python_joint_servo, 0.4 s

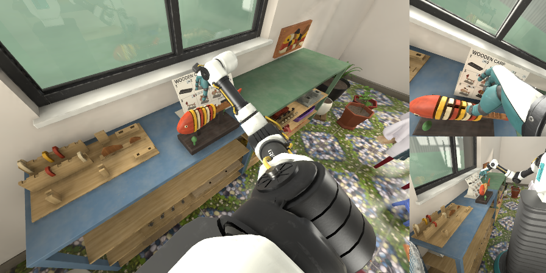R joints 29 46 90 41 -76 22, 550 -497 289, 13 16 -98, 94 -34 7, 48, tips 15 3 124, 15 90 126, 6 43 74, -10 41 66, -21 39 59. Torso joints 440. Base. Head -43 49. Camera 49 -59 740, 48 -44 -76, -68 -73 0
arm.servo_j([0.498, 0.797, 1.566, 0.717, -1.327, 0.391])
arm.gripper.move(0.048)
arm.move_thumb(0.015, 0.003, 0.124)
arm.move_index(0.015, 0.090, 0.126)
arm.move_middle(0.006, 0.043, 0.074)
arm.move_ring(-0.010, 0.041, 0.066)
arm.move_little(-0.021, 0.039, 0.059)
torso.move(0.440)
base.move(0.000, 0.000, 0.000)
head.move(-0.750, 0.855)

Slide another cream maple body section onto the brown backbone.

arm.servo_j([0.507, 0.563, 1.661, 0.294, -1.386, 0.622])
arm.move_thumb(0.015, 0.004, 0.124)
arm.move_index(0.015, 0.091, 0.126)
